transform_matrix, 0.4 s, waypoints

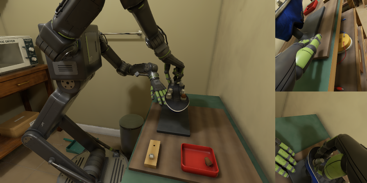R 495 -70 168, 0 1 -100, 94 34 0, 10, tips 15 34 124, 24 59 125, 5 60 125, -10 43 56, -22 42 51. L 431 38 -3, 5 -15 -99, -30 94 -16, 28, tips 56 -104 74, 26 -141 101, 4 -153 102, -18 -145 97, -40 -123 85. Base. Camera 364 -771 400, -5 92 -38, 100 5 -2
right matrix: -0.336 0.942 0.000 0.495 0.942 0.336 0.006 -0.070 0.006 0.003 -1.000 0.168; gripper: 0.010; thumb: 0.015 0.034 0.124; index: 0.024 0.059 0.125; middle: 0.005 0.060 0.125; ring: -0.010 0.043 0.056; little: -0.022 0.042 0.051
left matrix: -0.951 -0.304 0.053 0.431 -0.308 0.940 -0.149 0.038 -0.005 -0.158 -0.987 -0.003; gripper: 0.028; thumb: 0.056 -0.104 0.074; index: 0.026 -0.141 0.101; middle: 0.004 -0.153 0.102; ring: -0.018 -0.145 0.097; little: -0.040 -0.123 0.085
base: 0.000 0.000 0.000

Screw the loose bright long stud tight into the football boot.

right matrix: 0.464 0.886 0.000 0.496 0.886 -0.464 0.003 -0.068 0.002 -0.001 -1.000 0.167; gripper: 0.000; thumb: 0.018 0.047 0.120; index: 0.022 0.053 0.123; middle: 0.005 0.053 0.122; ring: -0.010 0.043 0.055
left matrix: -0.949 -0.315 0.011 0.427 -0.315 0.945 -0.085 0.042 0.016 -0.084 -0.996 -0.016; gripper: 0.014; thumb: 0.056 -0.104 0.075; index: 0.027 -0.143 0.097; middle: 0.005 -0.129 0.122
